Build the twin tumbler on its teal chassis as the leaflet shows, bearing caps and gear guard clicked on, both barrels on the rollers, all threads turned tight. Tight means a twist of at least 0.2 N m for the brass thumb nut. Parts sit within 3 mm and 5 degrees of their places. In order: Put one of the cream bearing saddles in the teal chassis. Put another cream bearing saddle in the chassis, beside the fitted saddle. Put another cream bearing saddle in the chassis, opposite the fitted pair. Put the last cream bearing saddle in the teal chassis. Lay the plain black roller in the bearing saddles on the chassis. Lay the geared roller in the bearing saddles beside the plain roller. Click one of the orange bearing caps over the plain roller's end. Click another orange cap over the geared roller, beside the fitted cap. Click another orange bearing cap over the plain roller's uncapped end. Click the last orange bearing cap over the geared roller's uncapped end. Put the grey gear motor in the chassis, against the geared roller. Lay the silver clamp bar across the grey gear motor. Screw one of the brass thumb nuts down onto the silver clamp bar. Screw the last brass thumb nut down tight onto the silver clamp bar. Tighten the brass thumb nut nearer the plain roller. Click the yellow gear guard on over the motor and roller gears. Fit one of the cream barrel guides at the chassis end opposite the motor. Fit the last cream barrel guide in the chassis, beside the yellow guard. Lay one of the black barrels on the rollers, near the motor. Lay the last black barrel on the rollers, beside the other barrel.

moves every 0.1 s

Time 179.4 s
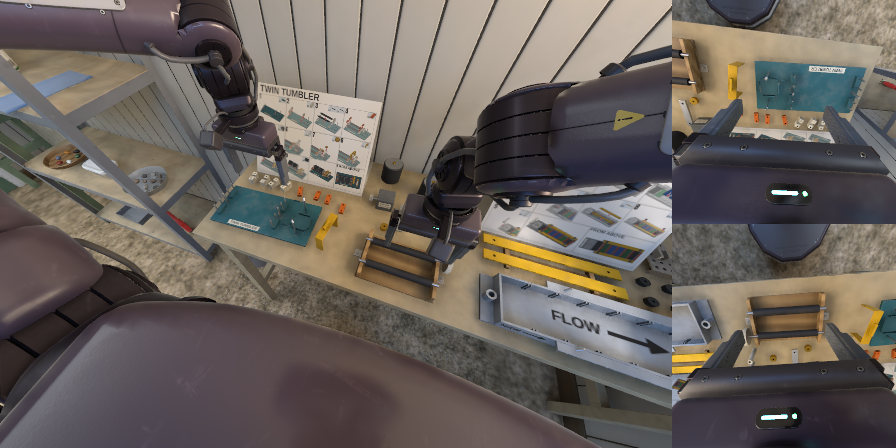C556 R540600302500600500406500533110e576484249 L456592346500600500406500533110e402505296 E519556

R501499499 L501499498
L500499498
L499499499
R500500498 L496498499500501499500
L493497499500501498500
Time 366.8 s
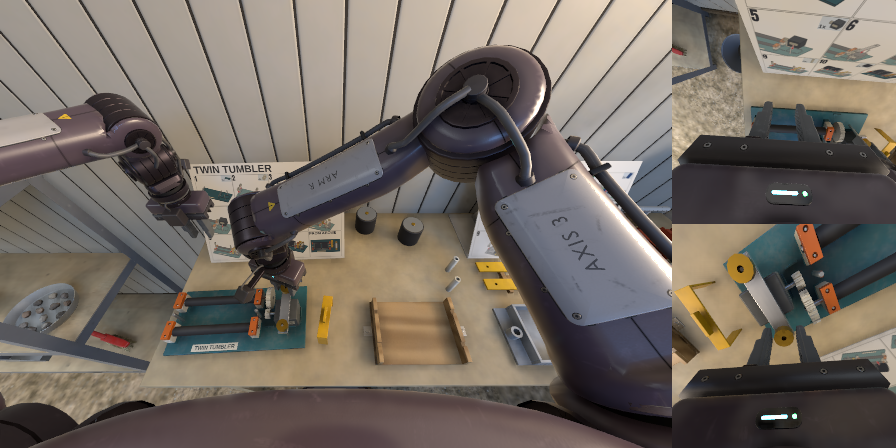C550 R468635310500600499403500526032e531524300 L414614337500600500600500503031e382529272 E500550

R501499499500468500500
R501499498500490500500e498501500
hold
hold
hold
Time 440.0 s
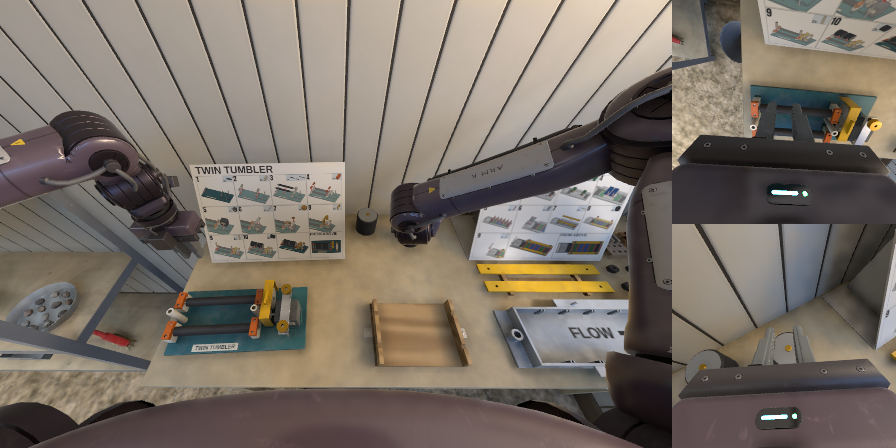C550 R561624365538557573589500454024e581525301 L415615322500600500600500505020e376534262 E500550

hold
hold
hold
hold
R500503499500500500540
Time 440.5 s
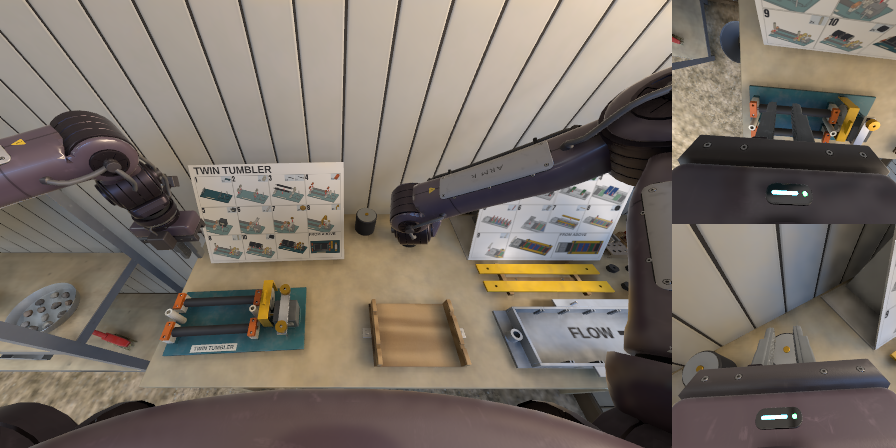C550 R561624365538557573589500454024e581525301 L414615322500600500600500505020e375534262 E500550

R501508499500500500540e504512503
R501513498500500500540e509519503
R501515498500500500540e508521503
R501511498500500500540e505518503
R500507498500500500535e505512501
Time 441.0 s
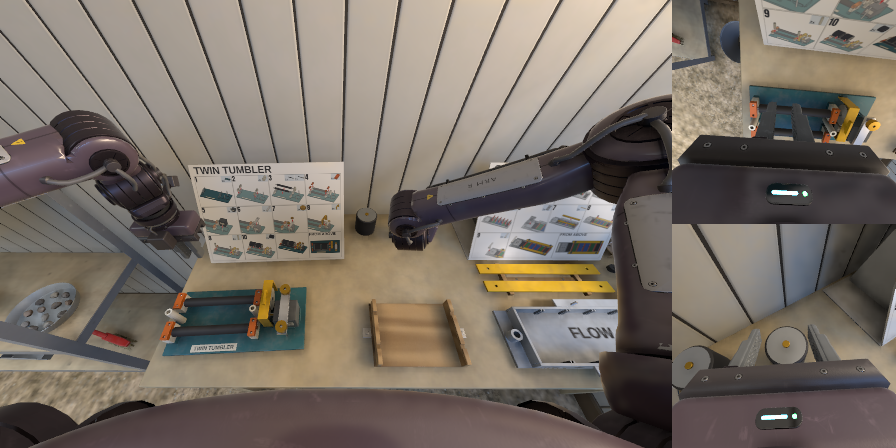C550 R561630365538557573589500454064e584533302 L414614322500600500600500505020e375534262 E500550

hold
hold
hold
hold
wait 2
R502505500
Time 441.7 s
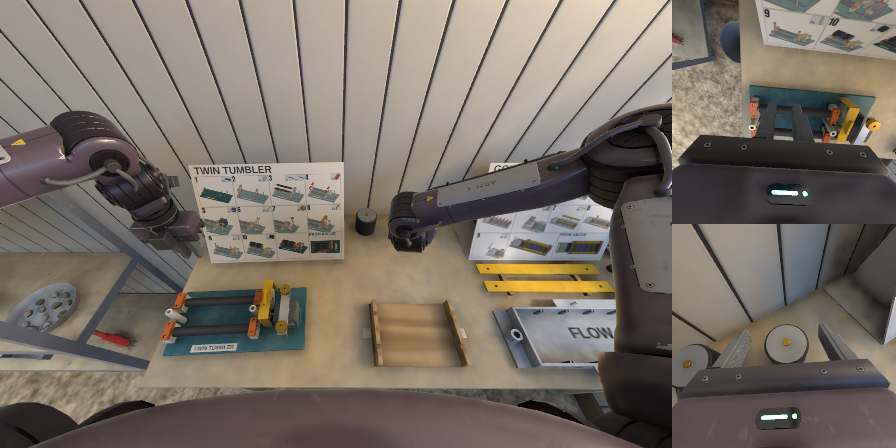C550 R561631365538557573589500454092e584535302 L414615322500600500600500505020e375534262 E500550

R502510500e503512501
R502515500e506519501
R503517500e508521500
R502518500e506521500
R501518499e506521499
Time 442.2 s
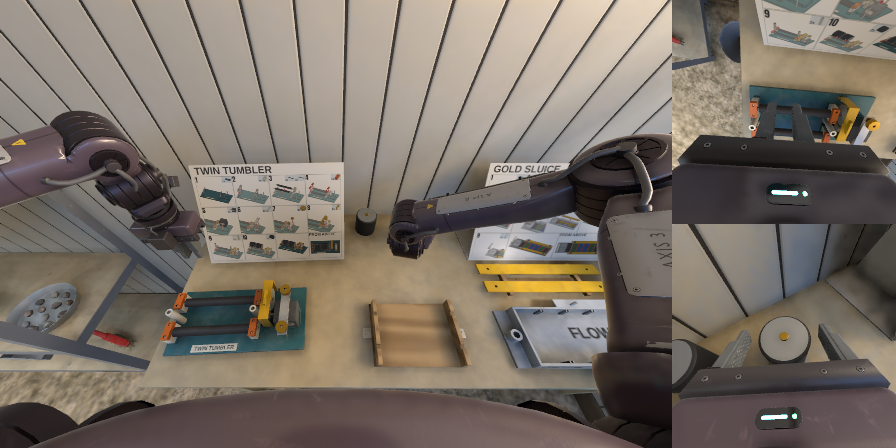C550 R561640366538557572589500454092e587544302 L414615322500600500600500505020e375534262 E500550

R501517498e507521498
R500516498e504519497
R500512499e502513499
R501508499e501508499
Re500504499
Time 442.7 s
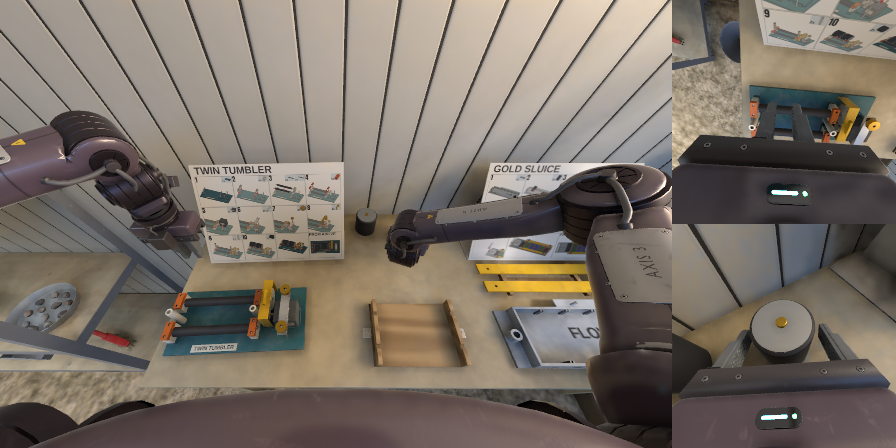C550 R562648366538557572589500453092e590553301 L414615322500600500600500505020e375534262 E500550

hold
R500499499
L501499499
R500500499500500500460
R501500499500500500460
R501499499500500500460
hold
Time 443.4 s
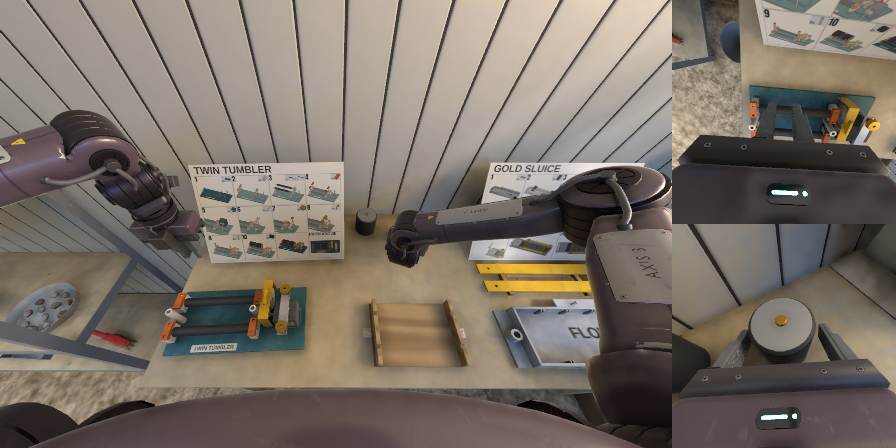C550 R562648366538557572589500454086e590553301 L414614322500600500600500505020e375534262 E500550

R500499498500500500460
R500500498500500500460
R501499499500500500490 L501499499
R501493499500500500490 L501499503
R501485499500500500490 L501499509
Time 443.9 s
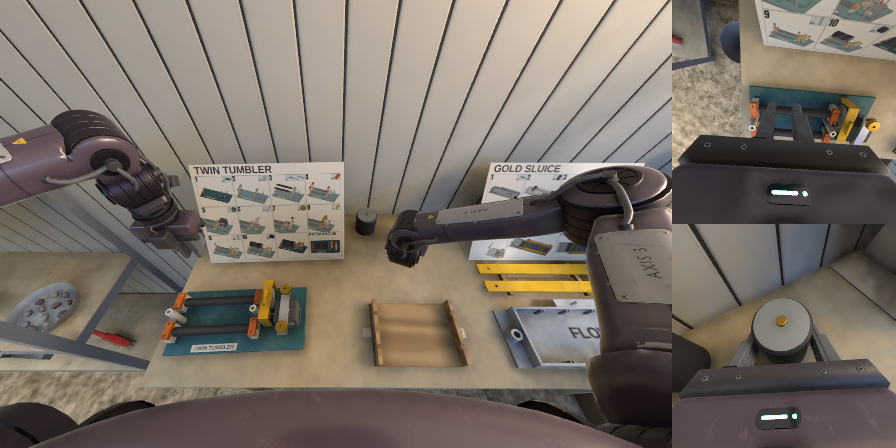C550 R562647365538558572589500454064e591553301 L414614323500600500600500505020e375534262 E500550

R500472499501500500490 L500499516
R501461499501500500490 L500499522
R501456499 L500499522
R500455499 L501499518
R496456496499501500500e499480499 L500499513
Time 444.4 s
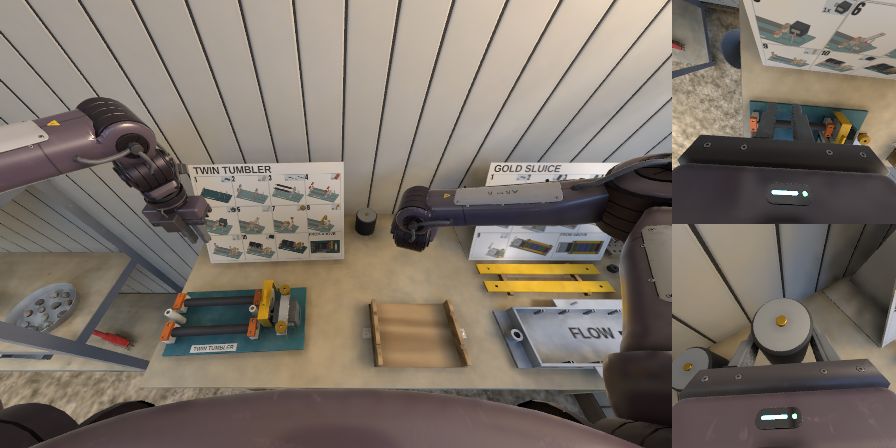C550 R561627365537558573589500454064e596545297 L414614334500600500600500505020e380531270 E500550

R490459493497503501500e486469504 L500500507
R478469487494506504500e471464510 L500500502
R467481480490508506500e459465512
R459492475487510507500e452468511 L499499499
R454498471486512509500e450472508
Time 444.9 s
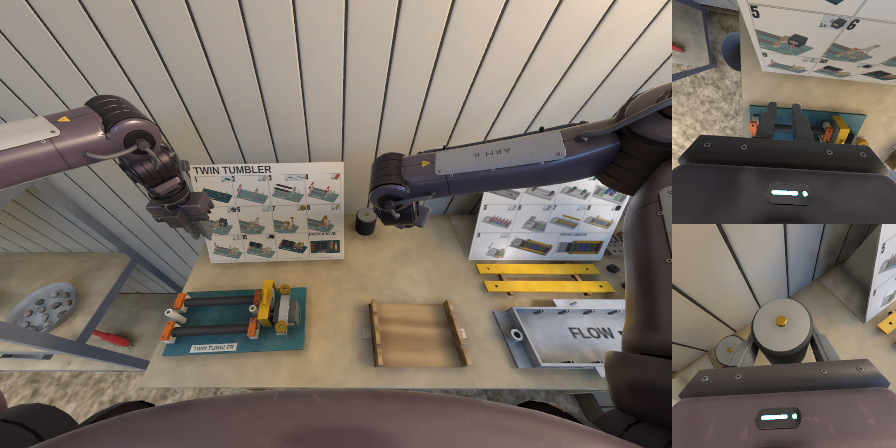C550 R548614357539571558583500444064e580527301 L414615337500600500600500505020e381531272 E500550

R452501470486512511500e453476504
R451502470486512512500e458479500
R451501469486512513500e461482497
R450501469487512513500e465483495
R449501470488512514500e469486494
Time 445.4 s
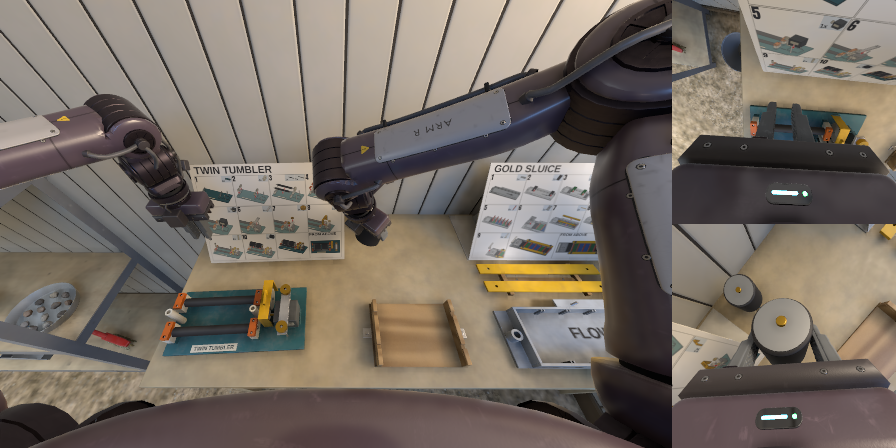C550 R521615341532591528568500426064e559515301 L414615337500600500600500505020e381531272 E500550

R449500470488512514500e477494497
R449500470489512515500e486505502
R448500471490512516500e492512506
R448500471490512516500e495516508
R448500471491512517500e497519509
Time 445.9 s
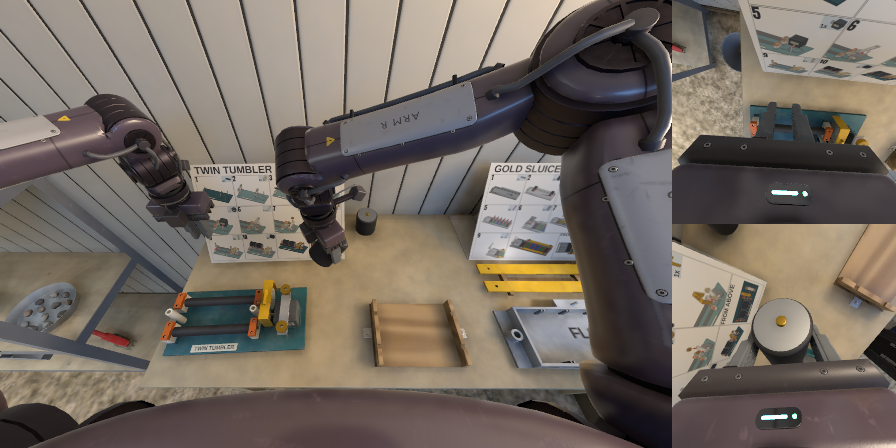C550 R492616325508600504549500413064e552517302 L414615337500600500600500505020e381531272 E500550

R447499472492512517500
R448498472492512517500
R448498472493512518500
R448498473494512518500
R448497473495511518500
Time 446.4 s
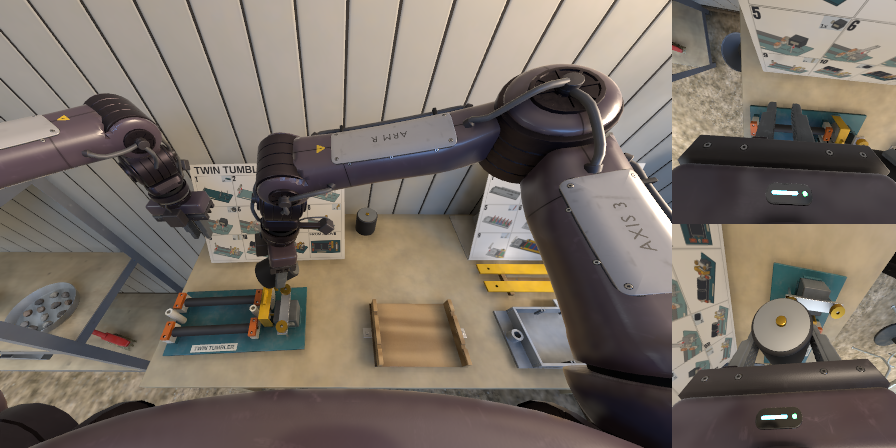C550 R463616311476597492528499404064e552529307 L414614337500600500600500505020e381531272 E500550

R448497474496511518500
R450500475497511518500
R455504477498511516500
R465514482498508513500
R477524487499505509500e491526501
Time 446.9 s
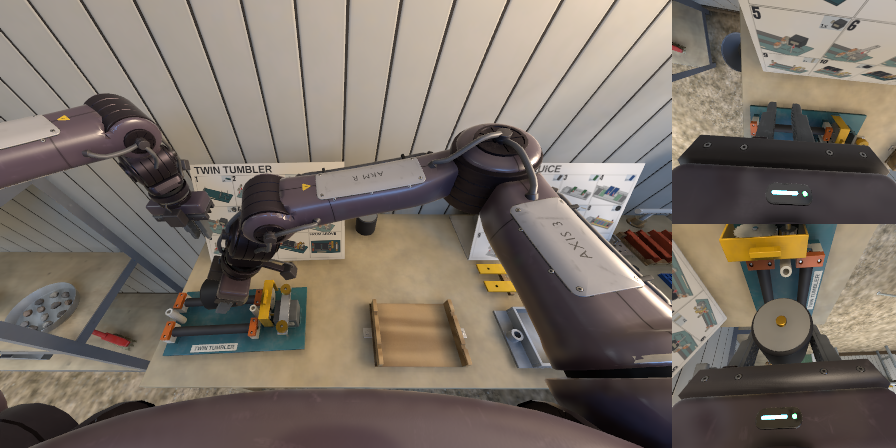C550 R437619299447585495509499400064e547545309 L414615337500600500600500505020e382531272 E500550

R489528493500503505500e492521500
R497527497500501503500e496518499
R500520498
R501511499
R501504498
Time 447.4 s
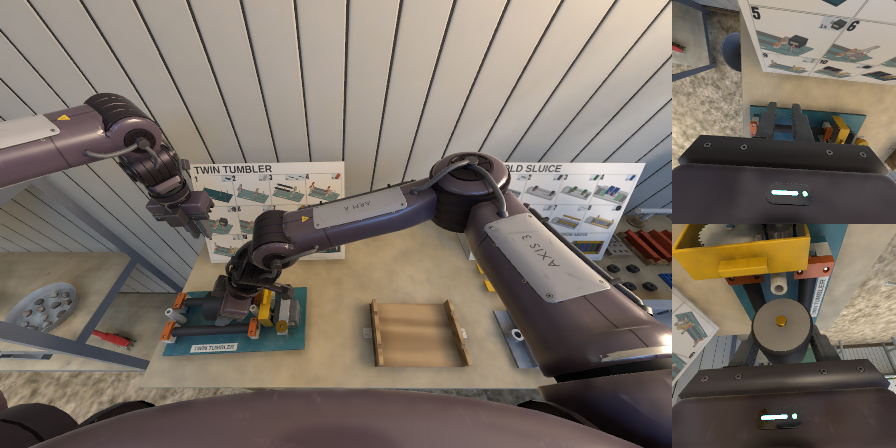C550 R434631297443582496506499400064e545553309 L415614337500600500600500505020e382530272 E500550

hold
hold
hold
R502503500
R502508500501501500500
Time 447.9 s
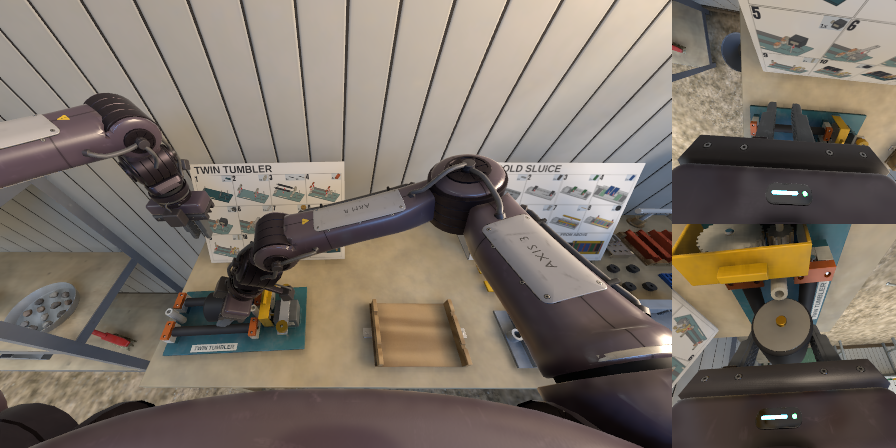C550 R434634298443582496506499400064e545554309 L414614337500600500600500505020e382530272 E500550

R501510499
R501508499
R501506499500500501500
R501506499
R501506499
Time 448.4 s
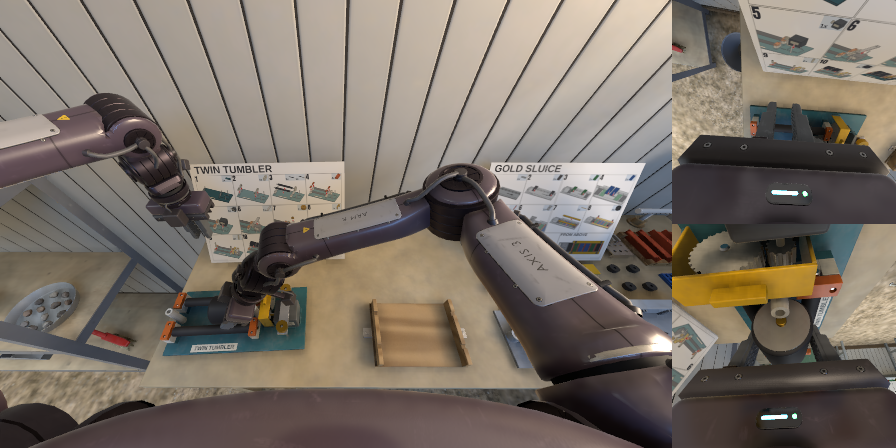C550 R434639298443582497505500400064e544557309 L415614337500600500600500505020e382530272 E500550

R501504499
R501501499
hold
hold
R501499499500500500518 L501499498500500500540
L501499499500500500540
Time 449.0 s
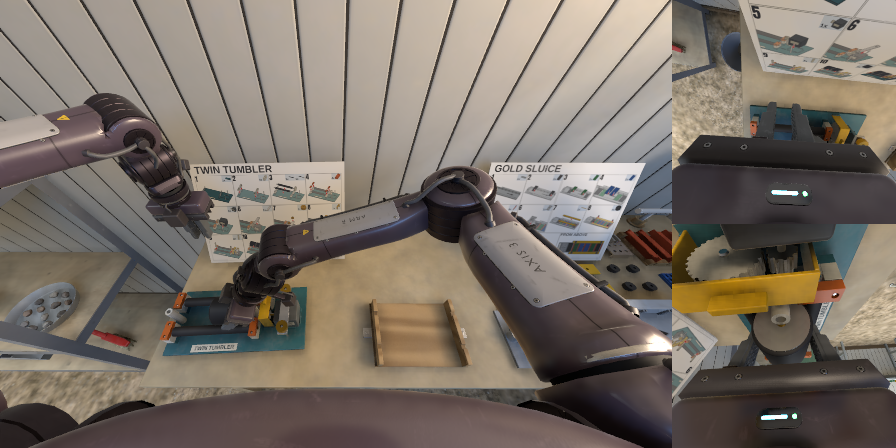C550 R434640298443582497505500400064e544558309 L414614337500600500600500505020e382531272 E500550

L501499499500500500540
L501499499500500500540
L501499498500500500540
L501499498500500500538
hold
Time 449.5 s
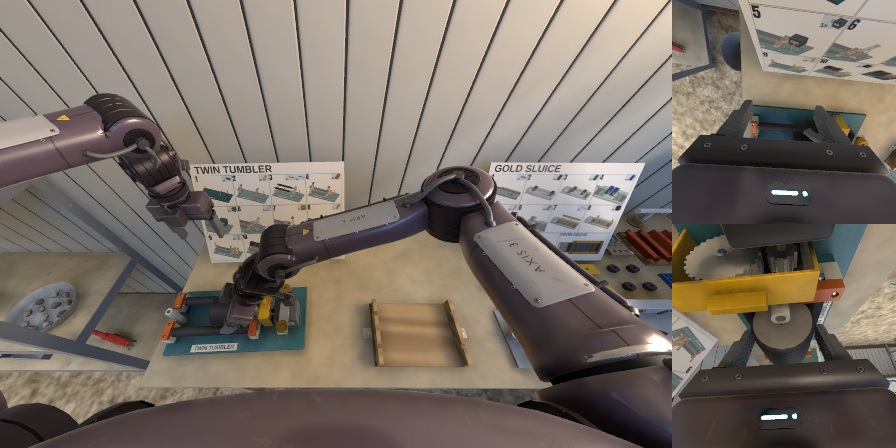C550 R434640298443582497505500400082e544558309 L414614337500600500600500505090e381531272 E500550

hold
hold
hold
R501495498
R501489498
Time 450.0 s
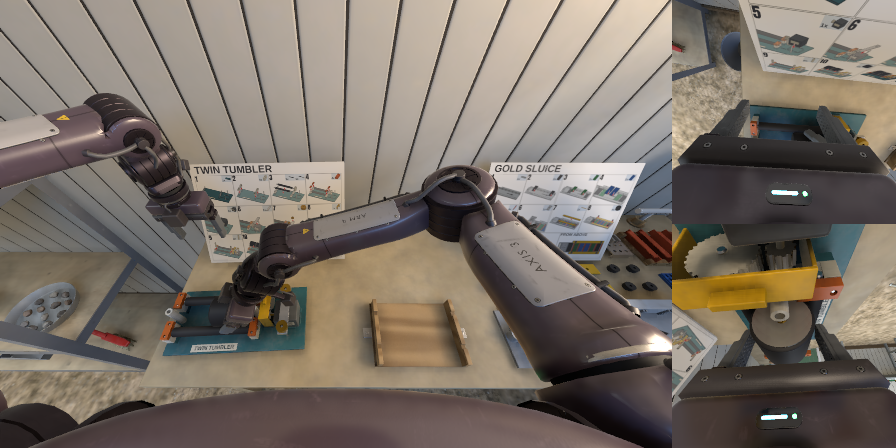C550 R434638297443582497505500400082e544558309 L414614337500600500600500505092e381531272 E500550

R504480500e502487501
R509469501500500499500e506478502
R518468504500500498500 L502499499
R532476507500500496500
R544485510500500494500 L505498500501500500500
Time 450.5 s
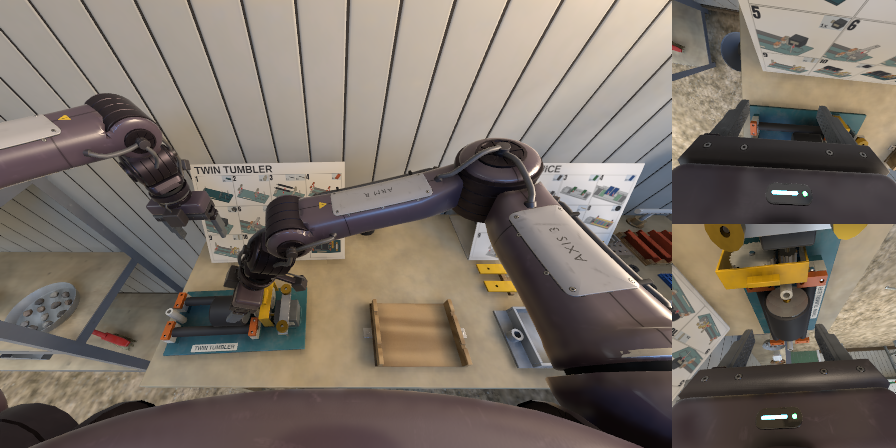C550 R444625300446584497505500400082e552548310 L415615337500600500600500505092e382531273 E500550

R551494512500500493500 L510500501503500500500
R555499513501500493500e537487497 L520501503505500501500
R556501513501500492500e537486495 L532502505508500501500
R556501513500500492500e535488493 L543503508511500500500
R556501513500500492500e534487490 L549503509512500500500
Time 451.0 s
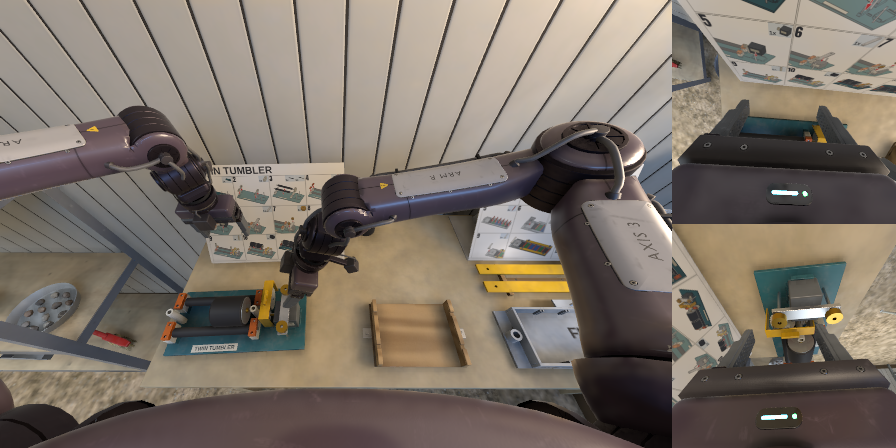C550 R474625308459591498504500400082e573542307 L431617340499599514600500505092e383531276 E500550

R556500514500499492500 L552503510513500501500e519495522
R556500513500499492500 L553503510513500501500e524494526
R556500513500500492500 L553502510513500500500e528496528
R556500513500500492500 L552503510513500500500e531498528
R555499514501500492500 L552503510513501500500e536498529
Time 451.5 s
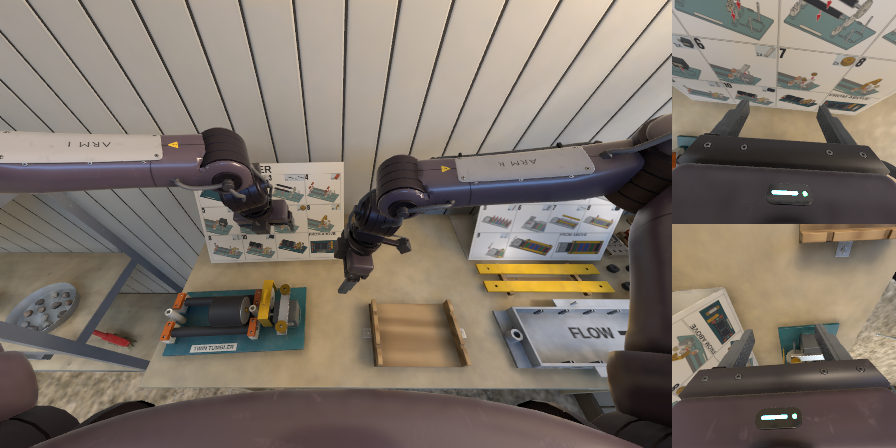C550 R505625316473596499505500400082e590535299 L460618347498592538600500505092e396528289 E500550

R555500513501500492500 L552503509513501501500
R555500513500500493500 L552502510513500501500
R555500514500500493500 L552502510513500500500
R555499513501500492500 L552502510513500500500
R555499513501500492500 L551502509514500500500e557506517
